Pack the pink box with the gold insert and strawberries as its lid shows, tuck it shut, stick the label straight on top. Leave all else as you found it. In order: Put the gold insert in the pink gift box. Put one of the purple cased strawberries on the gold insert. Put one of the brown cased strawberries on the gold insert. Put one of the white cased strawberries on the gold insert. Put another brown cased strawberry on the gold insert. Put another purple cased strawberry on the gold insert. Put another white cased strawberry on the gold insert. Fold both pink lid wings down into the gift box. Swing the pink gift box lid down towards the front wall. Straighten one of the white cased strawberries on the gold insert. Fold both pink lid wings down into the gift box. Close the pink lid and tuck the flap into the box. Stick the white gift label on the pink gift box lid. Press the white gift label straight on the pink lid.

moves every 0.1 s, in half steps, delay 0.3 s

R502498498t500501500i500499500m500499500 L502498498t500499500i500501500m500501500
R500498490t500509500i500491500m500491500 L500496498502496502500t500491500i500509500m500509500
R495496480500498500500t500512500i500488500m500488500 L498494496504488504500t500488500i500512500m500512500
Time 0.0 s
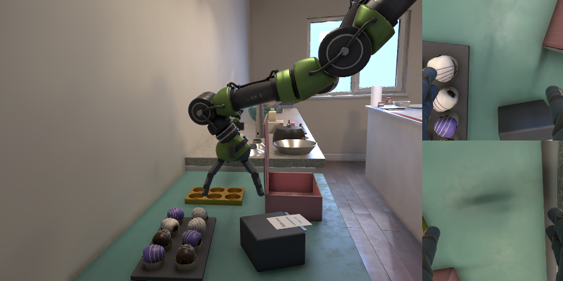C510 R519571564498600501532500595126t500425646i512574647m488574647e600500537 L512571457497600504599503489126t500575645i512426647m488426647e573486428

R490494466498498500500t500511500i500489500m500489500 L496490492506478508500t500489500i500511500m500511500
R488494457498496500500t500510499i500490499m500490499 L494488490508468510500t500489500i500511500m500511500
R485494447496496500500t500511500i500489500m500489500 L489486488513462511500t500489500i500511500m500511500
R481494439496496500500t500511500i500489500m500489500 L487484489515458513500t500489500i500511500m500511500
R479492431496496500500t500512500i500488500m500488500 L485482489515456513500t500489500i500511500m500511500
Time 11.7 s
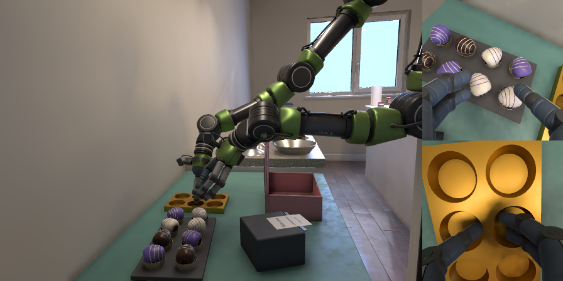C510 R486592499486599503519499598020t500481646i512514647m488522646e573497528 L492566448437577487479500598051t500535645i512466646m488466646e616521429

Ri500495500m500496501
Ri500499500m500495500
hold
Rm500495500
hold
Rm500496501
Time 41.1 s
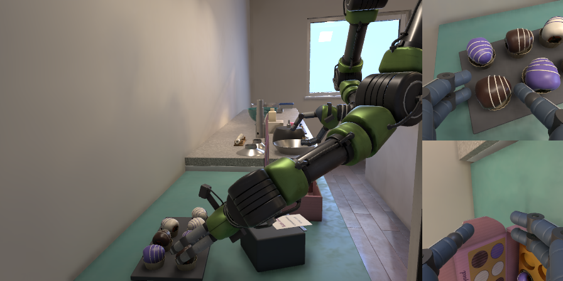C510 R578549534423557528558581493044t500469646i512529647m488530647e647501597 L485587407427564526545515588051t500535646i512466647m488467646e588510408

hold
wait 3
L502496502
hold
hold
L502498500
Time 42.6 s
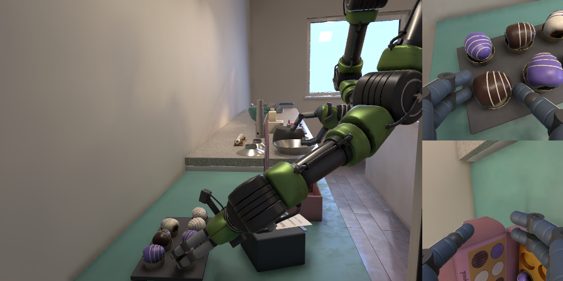C510 R578549534423557528558581493044t500469646i512529647m488530647e647501597 L484587407427564526545515588045t500532646i512469647m488470646e587509408

Lt500500499i500501500m500504500
Lt500499499m500499500
Lt500495499i500504499m500502500
Lt500491498i500506498m500504499
Lt500490498i500508498m500507499
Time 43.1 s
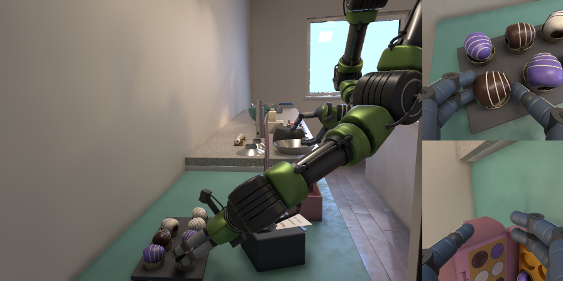C510 R578549534423557528558581493044t500469646i512529647m488530647e647501597 L484587407427564526545516588040t500530645i512471647m488473647e587509408

L502496500i500508498
L502494500
L502484500m500506498
L502468500
L510444506t500495499i500505499m500504499
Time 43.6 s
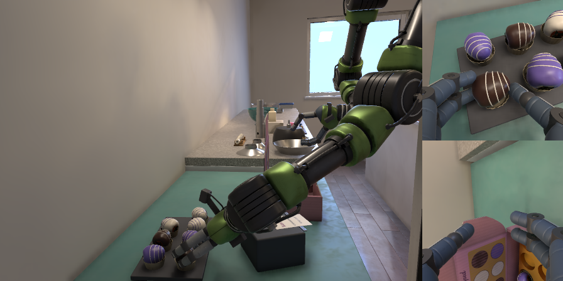C510 R578549534423557528558581493044t500469646i512529647m488530647e647501597 L485587407427564526545515588036t500527645i512472646m488474647e587510408

L525422513500502502500
L549416528500504502500
L578430542500508500500
L601448555500510500500t500493499i500506499m500505499
L613462563500512500500i500507499m500506499
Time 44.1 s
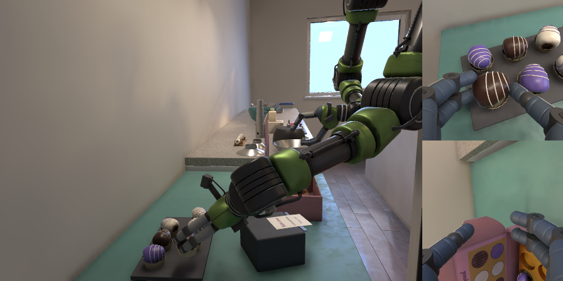C510 R578549534423557528558581493044t500469646i512529647m488530647e647501597 L487576409427564526546516588036t500527645i512473646m488474646e596514412

L615468565500512500500t500492498
L615470565502512500500t500491498i500508499m500507499
L615470565502512500500
L615470565502512500500i500508498m500507498
L613472567500512500500
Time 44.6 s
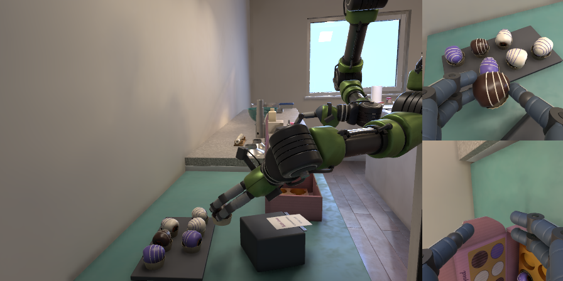C510 R579549535423557528558581493044t500469646i512529647m488530647e647501597 L509567421430564531552516584036t500527645i512473647m488475647e618521423

L612472571500512500500
L606476577500512500500
L600480587502512500500
L589486598502512500500t500493498i500506498m500505498
L577490606502514500500t500494499i500505499m500504499
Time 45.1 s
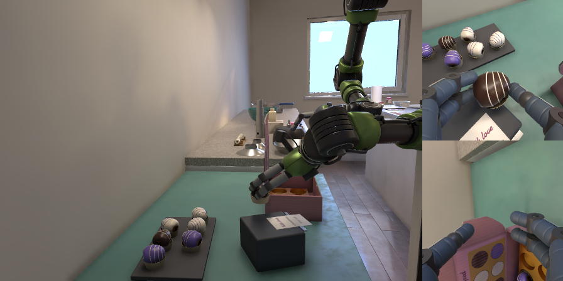C510 R579549535423557528558581493044t500469646i512529647m488530647e647501597 L535561438433564537559516579035t500527645i512474647m488475646e641522431

L564496613500514500500
L552502620500512500500t500493498i500506499m500505499
L538506624502512502500t500492498m500506499
L528510627502512502500i500507498
L520514629502512502500t500492498i500508498m500507498
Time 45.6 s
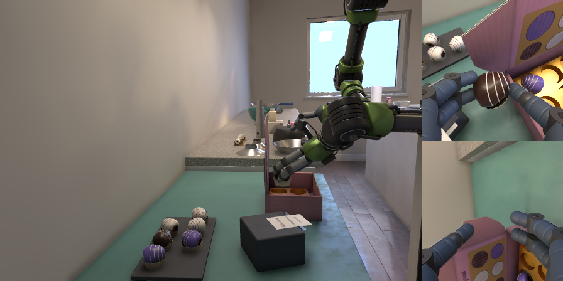C510 R579549535423557528558581493044t500469646i512529647m488530647e647501597 L548560458437565542565516574036t500527646i512473647m488475646e658518431

L516516631502512500500
L514516631502512500500
L514516631502512500500
L514524625502510502500
L512538616502510500500
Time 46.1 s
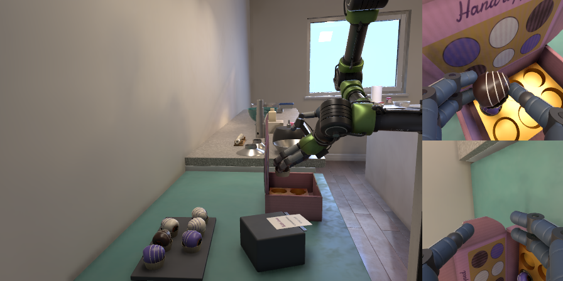C510 R579549535423557528558581493044t500469646i512529647m488530647e647501597 L553563488440564548572516568035t500527645i512473646m488475646e656519419

L510552590
L505560556500504500500
L503552524
L500532506
Lt500493498i500506499m500505499
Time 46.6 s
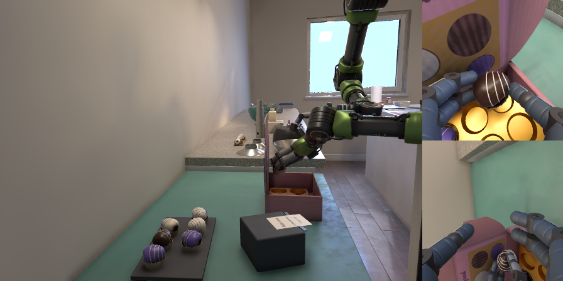C510 R579549535423557528558581493044t500469646i512529647m488530647e647501597 L555572508443564551575516564035t500527645i512473646m488475646e644521418

Lt500494499i500505499m500504499
hold
hold
L502518498
L502536498
L502550496
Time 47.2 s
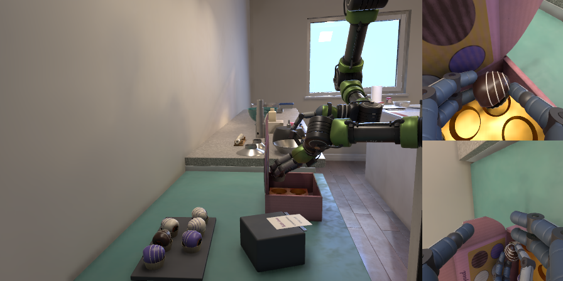C510 R579549535423557528558581493044t500469646i512529647m488530647e647501597 L555575508443564551575516564036t500527646i512473647m488475646e643521419

L502554496
L502552496
L502546498
L502530498
hold
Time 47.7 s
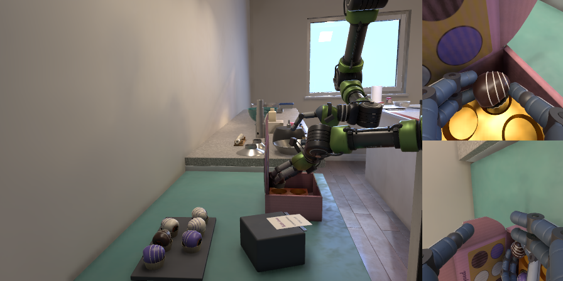C510 R579549535423557528558581493044t500469646i512529647m488530647e647501597 L555584508443564552575516564036t500527646i512473647m488475646e642521420

hold
hold
Lt500495499i500504499m500504499
Lt500498500i500502500m500501500
Lt500501500i500499500m500499500
Lt500502500i500498500m500498500
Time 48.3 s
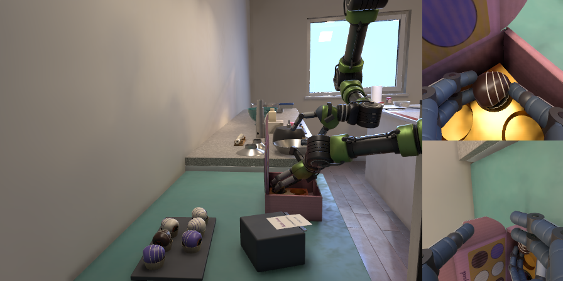C510 R579549535423557528558581493044t500469646i512529647m488530647e647501597 L555588508443564552575515564036t500527646i512473647m488475646e641522421

Lt500504500i500497500m500497500
hold
hold
Li500501500
L502498500t500504501i500501500
L502480500
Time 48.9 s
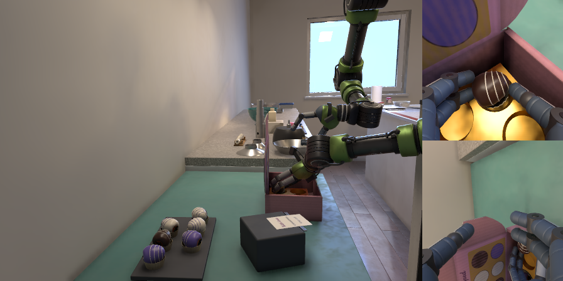C510 R579549535423557528558581493044t500469646i512529647m488530647e647501597 L555588508443564552575515564041t500529645i512470647m488471647e641522421

L502456498
L500424490500498500500t500501500
L497406474502494498500
L493418438502482492500t500499499
L487442404503472488500m500499500
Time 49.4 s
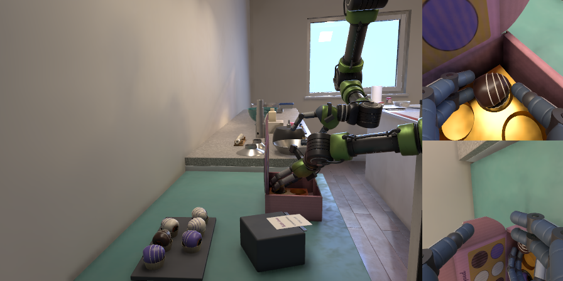C510 R579549535423557528558581493044t500469646i512529647m488530647e647501597 L555582508443564551575516564044t500532646i512470647m488471647e642521420

L484470379503464484500
L482482369503462484500
L479488365503460484500
L479490365503460482500
L479490365503460482500
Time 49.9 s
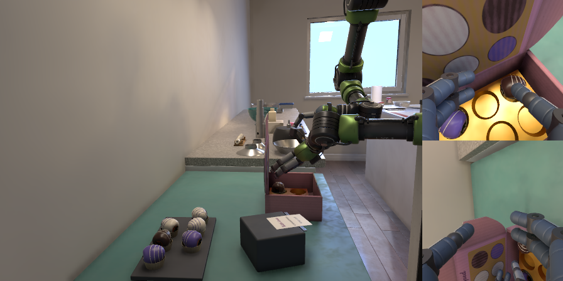C510 R579549535423557528558581493044t500469646i512529647m488530647e647501597 L553570492440567543565509576044t500531645i512470647m488470647e653519418

L478490367501460482500
L474490367501458482500
L466490369503456484500
L454488376503454484500
L442486387503454486500
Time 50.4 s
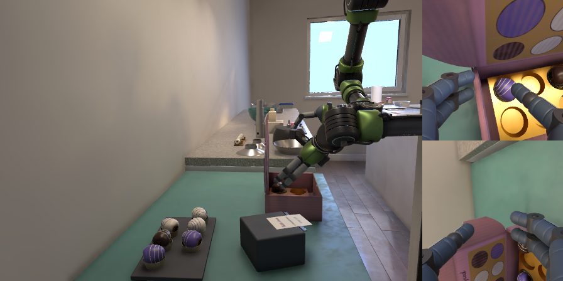C510 R579549535423557528558581493044t500469646i512529647m488530647e647501597 L549568464439574528542500591044t500531645i512470647m488470647e661517427

L431484399505454488500
L424484412505454488500
L419488430505452488500
L415490446504452490500
L414498470502452490500
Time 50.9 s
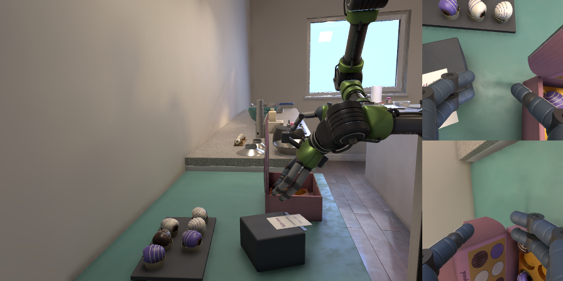C510 R579549535423557528558581493044t500469646i512529647m488530647e647501597 L538566440442580512511493599044t500531645i512470647m488470647e652520432

L413502488500454490500
L412508508500454490500
L411512522500454490500
L409514530500454490500
L410514534500454490500
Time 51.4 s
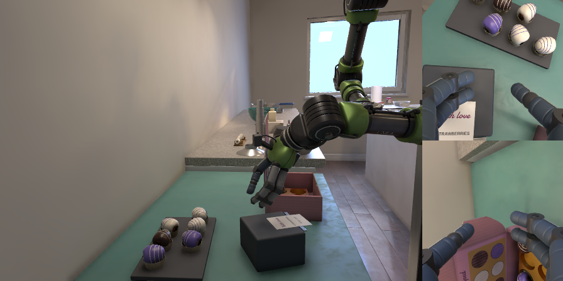C510 R579549535423557528558581493044t500469646i512529647m488530647e647501597 L520565431448585494476492597044t500531645i512470647m488470647e637522429

L410514534500454490500
L410516534500454490500
L412518534500454490500
L417520532500458490500
L439532525500468494500
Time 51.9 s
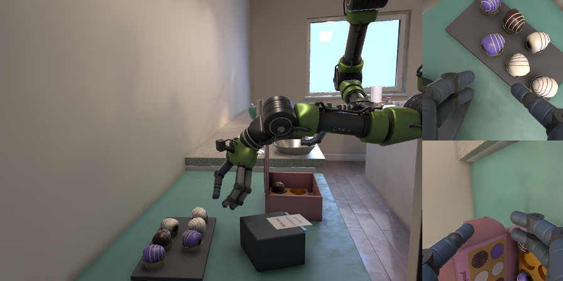C510 R578549535423557528558581493044t500469646i512529647m488530647e647501597 L499569437461589476443497582044t500531645i512470647m488470647e617521429

L463540516500480496500
L486534507
L496518502
hold
hold
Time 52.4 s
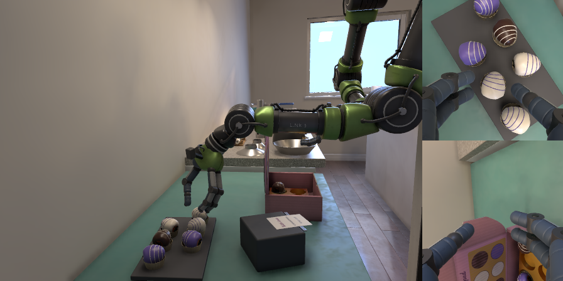C510 R578549535423557528558581493044t500469646i512529647m488530647e647501597 L487576442472591468426501567044t500531645i512470647m488470647e601517433

hold
hold
L504508500t500504500i500496500m500496500
L504520502
L506532502
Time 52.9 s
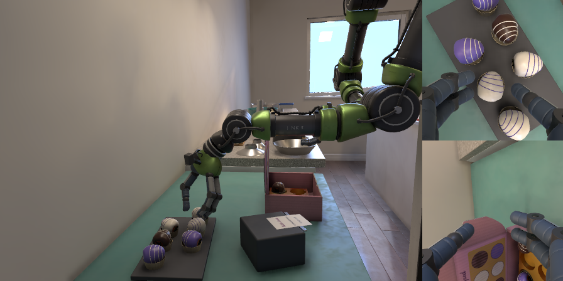C510 R578549535423557528558581493044t500469646i512529647m488530647e647501597 L487577442472591469426500567044t500531645i512470647m488470647e600517433

L504538502
L504540500
L502540500
L502528498
hold
